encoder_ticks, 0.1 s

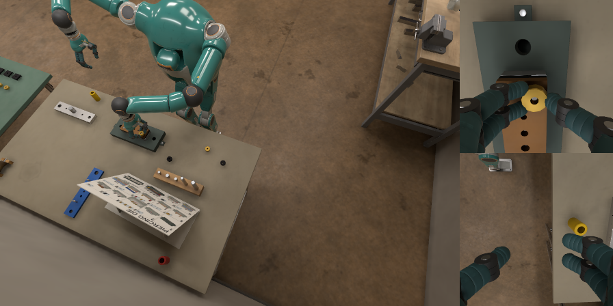R joints 69 116 -43 131 116 -87 39, 294 -372 1068, 1 0 -100, 100 0 1, 53, tips 0 -36 145, 12 34 146, -12 34 146. L joints 93 27 -65 72 -98 93 59, 528 3 937, 1 -1 -100, 100 -7 1, 16, tips 0 17 145, 12 -16 146, -12 -16 146. Torso joints 471. Base. Camera 879 661 1983, -36 -17 -92, -38 93 -2
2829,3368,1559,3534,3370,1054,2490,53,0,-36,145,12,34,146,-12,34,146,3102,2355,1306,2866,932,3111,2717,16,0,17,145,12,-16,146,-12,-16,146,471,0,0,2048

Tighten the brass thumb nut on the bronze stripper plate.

2829,3368,1559,3534,3370,1054,2491,53,0,-36,145,12,35,146,-12,35,146,3108,2362,1294,2872,945,3099,2386,1,0,-9,131,12,6,137,-12,3,138,471,0,0,2048
